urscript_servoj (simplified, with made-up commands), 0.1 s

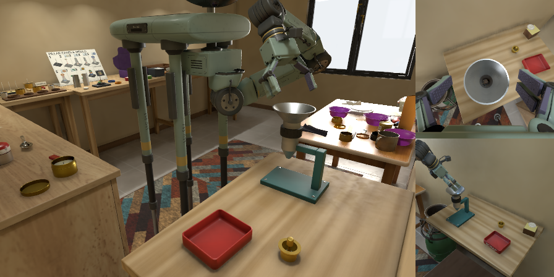R joints -51 108 38 132 74 99 -68, 549 -141 264, 54 -24 -81, -40 -92 0, 120. Torso joints 517. Camera 814 -797 417, -60 70 -38, 76 65 -2
servoj([-0.8852, 1.8878, 0.6638, 2.3113, 1.2928, 1.7205, -1.1796])
rq_move(0)
set_torso([0.517])

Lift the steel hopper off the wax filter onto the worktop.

servoj([-0.8859, 1.8849, 0.6664, 2.3244, 1.2939, 1.7162, -1.1892])
